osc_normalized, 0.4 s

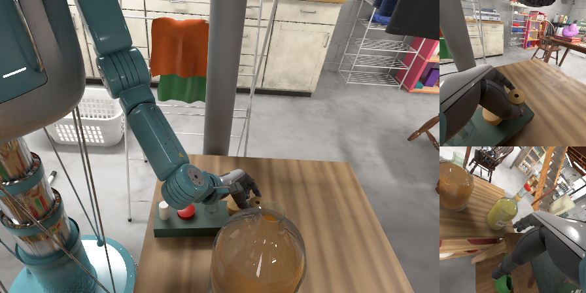R 385 -140 335, 0 0 -100, 100 0 0, 96, tips 15 -12 123, 21 106 124, 4 106 125. L 481 342 67, 61 35 -71, 50 -87 1, 28, tips 15 -17 125, 15 -77 126, 6 -44 75. Base. Camera 682 -91 622, -46 61 -64, 76 65 7

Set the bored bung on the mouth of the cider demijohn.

[0.000, 0.000, 0.000, 0.000, 0.000, 0.000, -1.00, 0.000, 0.000, 0.000, 0.000, 0.000, 0.000, 0.000, 0.000, 0.000, 0.000, 0.000, 0.000, 0.000, 0.000, 0.000, 0.89, 0.001, -0.026, 0.000, 0.000, 0.040, 0.000, 0.000, 0.000, 0.000, 0.000, 0.000, 0.000]
